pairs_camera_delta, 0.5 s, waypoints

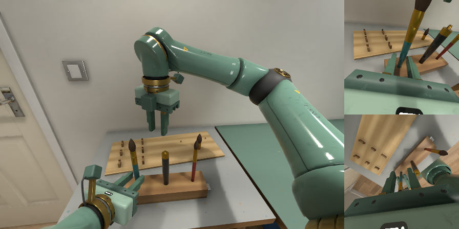R -41 42 412, -2 89 46, 87 24 -43, 32. L -108 186 410, 31 -9 95, 94 14 -29, 28. Base. Head -38 27. Camera 1255, 0 -89 -46

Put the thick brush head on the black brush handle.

R: position x=+86 y=+9 z=+93 rotation rx=+0.7 ry=-28.7 rz=-15.4 grip=+3 | L: position x=-10 y=+19 z=-41 grip=-2 | base forward=+0 left=+0 turn_left=+0.0 | head pan=+0.1 tilt=+0.0
